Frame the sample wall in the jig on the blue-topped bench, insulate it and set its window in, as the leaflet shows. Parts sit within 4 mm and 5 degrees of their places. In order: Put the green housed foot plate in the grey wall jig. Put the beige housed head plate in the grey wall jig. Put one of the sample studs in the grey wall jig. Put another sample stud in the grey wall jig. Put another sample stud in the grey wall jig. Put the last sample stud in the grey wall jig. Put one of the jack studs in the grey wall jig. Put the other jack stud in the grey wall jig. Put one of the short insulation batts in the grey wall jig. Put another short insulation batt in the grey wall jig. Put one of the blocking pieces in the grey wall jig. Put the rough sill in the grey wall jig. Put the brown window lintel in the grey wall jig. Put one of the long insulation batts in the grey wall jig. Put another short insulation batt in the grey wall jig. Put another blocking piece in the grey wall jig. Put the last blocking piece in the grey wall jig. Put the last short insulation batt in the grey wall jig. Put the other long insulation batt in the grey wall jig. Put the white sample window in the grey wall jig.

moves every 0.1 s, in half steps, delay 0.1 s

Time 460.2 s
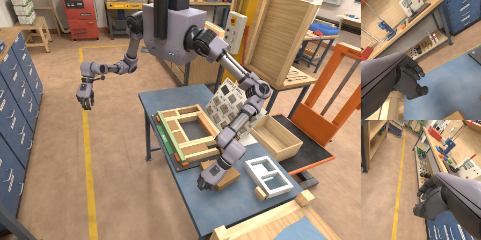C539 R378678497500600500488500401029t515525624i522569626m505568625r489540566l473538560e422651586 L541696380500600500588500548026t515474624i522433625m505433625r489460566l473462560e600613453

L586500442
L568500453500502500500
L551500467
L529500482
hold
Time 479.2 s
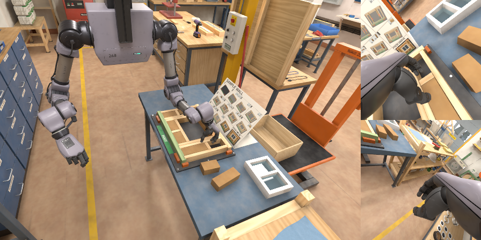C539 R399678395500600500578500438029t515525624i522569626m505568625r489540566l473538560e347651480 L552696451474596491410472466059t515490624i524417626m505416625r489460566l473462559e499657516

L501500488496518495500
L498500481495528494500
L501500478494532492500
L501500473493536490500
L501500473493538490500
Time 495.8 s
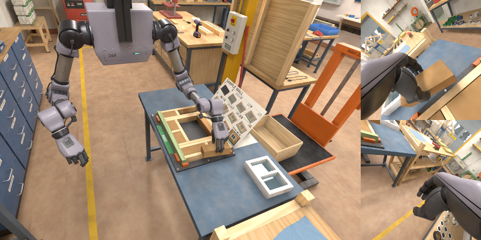C539 R399678396500600500578500438029t515525624i522569626m505568625r489540566l473538560e346651481 L560689434507599488480513597050t515487624i523421625m505421625r488457556l472460550e517652536

L499502503 B460499511
B451498513
B444498514
B438498515
B433497517
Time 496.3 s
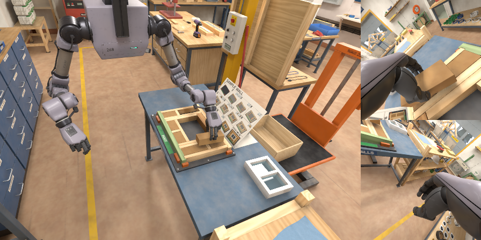C539 R396678413500600500580500441029t515525624i522569626m505568625r489540566l473538560e339651498 L556690456507599489477513597050t515487624i523421625m505421625r488457556l472460550e507652559

B432497518
B430497518
B433498517
B434497517
B438497516
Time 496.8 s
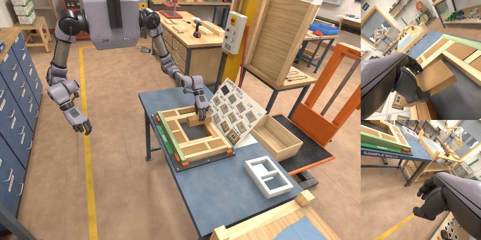C539 R386678447500600500584500446029t515525624i522569626m505568625r489540566l473538560e325651525 L543690502508599489470513595050t515487624i523421625m505421625r488457556l472460550e489652598

B443498515
B452499512
B459499510
B469499508
B479499506
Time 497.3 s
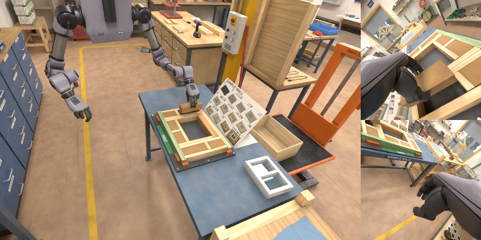C539 R379678469500600500587500450029t515525624i522569626m505568625r489540566l473538560e313651546 L532690532508599489466513593050t515487624i523421625m505421625r488457556l472460550e473652627

B489499503
hold
hold
hold
hold
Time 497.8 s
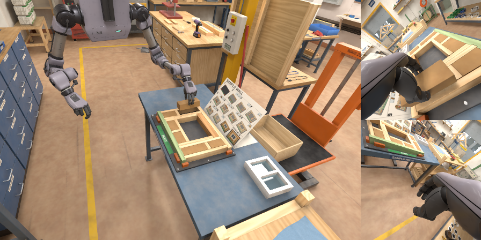C539 R376678475500600500588500452029t515525624i522569626m505568625r489540566l473538560e310651550 L529690540508599490465513593050t515487624i523421625m505421625r488457556l472460550e470652632

Lt503481497m500509498
hold
hold
L502506495
L506512489
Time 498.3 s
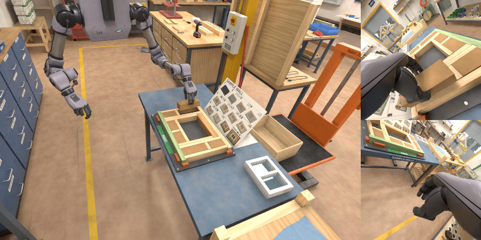C539 R376678475500600500588500452029t515525624i522569626m505568625r489540566l473538560e310651550 L529690540508599490465513593050t516486624i523421625m505421625r488457556l472460550e470652632

L506514484498500501500
L507514486
L504512494t500481497
L501508497
L500510500
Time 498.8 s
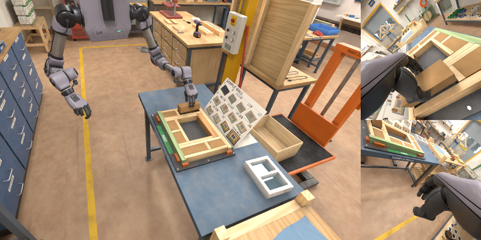C539 R376678475500600500588500452029t515525624i522569626m505568625r489540566l473538560e310651550 L530693537508599489465513593050t516486624i523421625m505421625r488457556l472460550e469653628

L500510500
L496508502
L495506503
L495508503
L498510501
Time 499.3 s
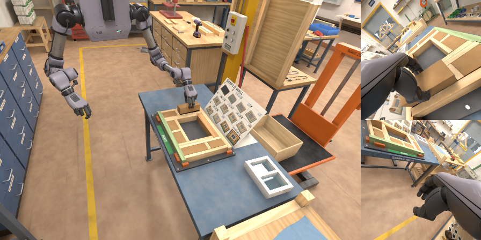C539 R376678476500600500588500452029t515525624i522569626m505568625r489540566l473538560e310651550 L530695537508599489465513593050t515486624i523421625m505421625r488457556l472460550e468654628

L505514496508500507500
L507516492515500513500
L506510493511500510500
hold
hold
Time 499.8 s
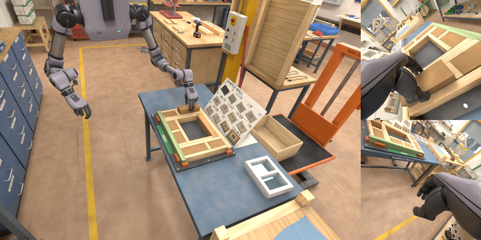C539 R376678475500600500588500452029t515525624i522569626m505568625r489540566l473538560e310651550 L530699536502600495464505593050t515486624i523421625m505421625r488457556l472460550e470653623

hold
hold
L500500500
L502508499503500501500
L503520496506500504500t503481497
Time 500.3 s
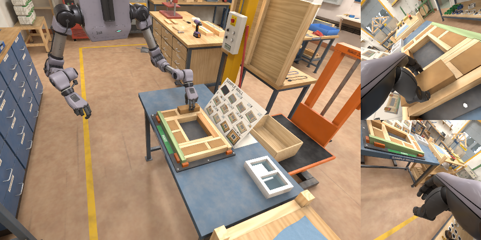C539 R376678476500600500588500452029t515525624i522569626m505568625r489540566l473538560e310651550 L530699536502600496464504593050t515486624i523421625m505421625r488457556l472460550e470653623

L503524496506500504500
L502518499
L502510499
hold
hold
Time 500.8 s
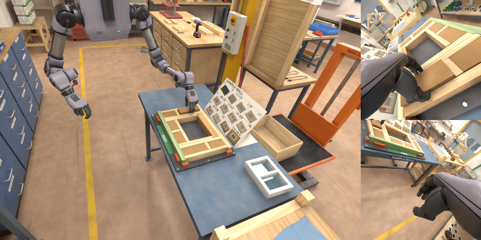C539 R376678476500600500588500452029t515525624i522569626m505568625r489540566l473538560e310651550 L531704536500600499464501593050t515486624i523421625m505421625r488457556l472460550e470653620

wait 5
L499500498t501490499i500505499m500505499
L499502498t499500500i500501500m500501500
Lt500501500i500499500m500499500
hold
Lt501500500i500499500m500499500
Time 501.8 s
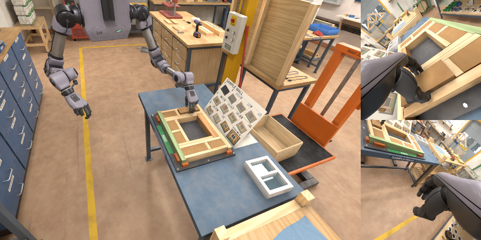C539 R376678475500600500588500452029t515525624i522569626m505568625r489540566l473538560e310651550 L531704536500600499464501593054t515489624i523420625m505420625r488457556l472460550e470653619

L500500500t500501500i500498500m500498500
L500492500t500505500i500495500m500494500r500500501
L500480500t500506500i501494500m500492500r500502505l500501504
L500468500t500504500i500496500m500496500r500501505l500501505
L500464500502500499500t500501500r500501505l500501505
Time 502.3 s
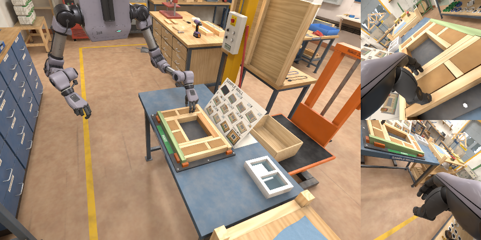C539 R376678476500600500588500452029t515525624i522569626m505568625r489540566l473538560e310651550 L531701536500600499464501593065t515493624i524414625m505413625r488459559l472460552e470653620

L500476500t500499500r500501505l500501504
Lr500501505l500501504
Ll500501503
hold
Lt500498500i500501500m500502500
L500498500500492500500t500495500i500505500m500505500
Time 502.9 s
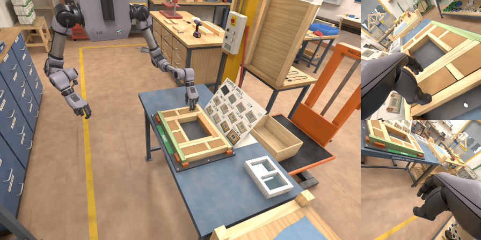C539 R376678476500600500588500452029t515525624i522569626m505568625r489540566l473538560e310651550 L531697536500600500464500593064t515493624i524414625m505413625r489460566l473462559e471653620

L500498500500482500500t500491500i499508500m500508500
L498498501500474500500t500489500i499510500m500510500
L500498500500468500500t500489500i499511500m500511500
L500498500500470500500t500490500i499511500m500511500
L499498498500478500500t500491500i500505500m500505500
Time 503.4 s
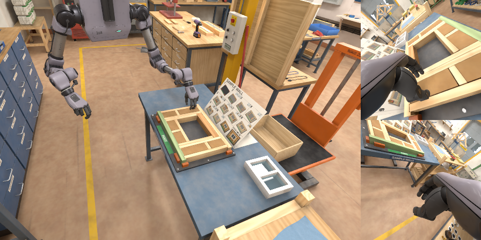C539 R376678476500600500588500452029t515525624i522569626m505568625r489540566l473538560e310651550 L531696536500600500448500585041t515481624i523425626m505425625r489460566l473462559e467654619

L500498500500488500500t500497500i500505500m500505500
Lt500497500
L500500500t500498499m500502499
Lt500492498i500505499m500505499r500500498l500500499
Lt500501500i500501500m500501500r500500501l500500501
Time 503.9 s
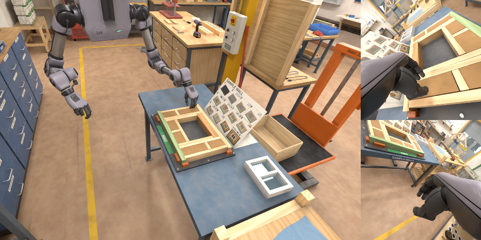C539 R376678476500600500588500452029t515525624i522569626m505568625r489540566l473538560e310651550 L531696536500600500439500579026t515474624i522433626m505433625r489460566l473462559e465655617

Lt500498500i500502500m500501500r500501500l500501500
Lt500503501i500498500m500498500r500500501l500500501 B502501499
B506505497
B512510494
B519515491
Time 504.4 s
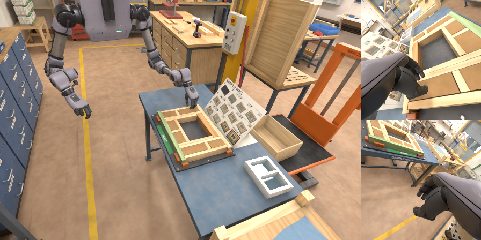C539 R377678475500600500587500451029t515525624i522569626m505568625r489540566l473538560e311651550 L531696535499600500440500580022t515472624i522435625m505434625r489460566l473462560e466655617

B525520488
B532525485
B537528482
B542532480
B546536478
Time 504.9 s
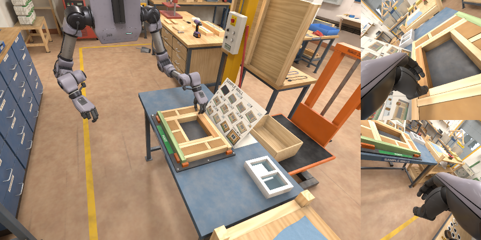C539 R390678468500600500584500447029t515525624i522569626m505568625r489540566l473538560e326651547 L547696519500600500444500583023t515472624i522434625m505434625r489460566l473462560e484655606

B550539476
B553541474
B555542474
B556543473
B558544472
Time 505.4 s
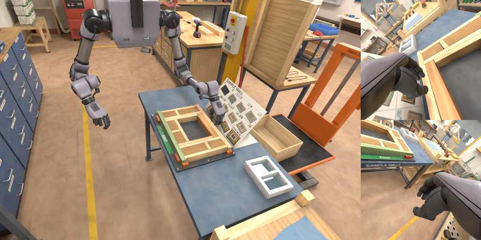C539 R409678455500600500579500439029t515525624i522569626m505568625r489540566l473538560e353651539 L571696491500600500452500588023t515472624i522434625m505434625r489460566l473462560e515655584

B556543473
B555543474
B555543473
B552540475
B549537477
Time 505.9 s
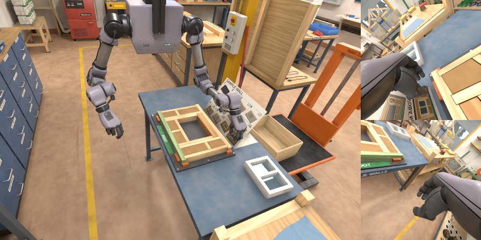C539 R431678438500600500573500431029t515525624i522569626m505568625r489540566l473538560e382651528 L595696458500600500461500592024t515472624i522434625m505434625r489460566l473462560e548655556

B546535478
B541532480
B536528482
B529523485
B524519488
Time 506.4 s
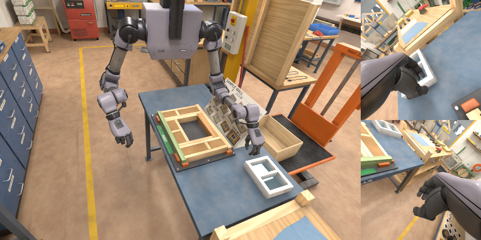C539 R443678426500600500568500426029t515525624i522569626m505568625r489540566l473538560e404651518 L609696434500600500468500595024t515472624i522434625m505434625r489460566l473462560e572655533

B518515492
B511510495
B505504497
hold
hold
